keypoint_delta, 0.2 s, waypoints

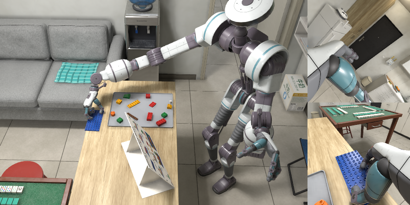R -388 1598 1571, 33 88 -34, -73 1 -68, 37, tips 23 19 142, 23 98 143, 9 55 93. L 416 1092 795, -71 16 -69, -70 0 71, 119, tips 21 14 152, 30 -130 154, 6 -130 154. Base. Camera 1616, 0 68 73, 100 0 0

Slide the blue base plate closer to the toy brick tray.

R510500518496500496502500502t500500500i500499500m500500499 L500499500500501500500501500t500500500i500500500m500500500 B500500500
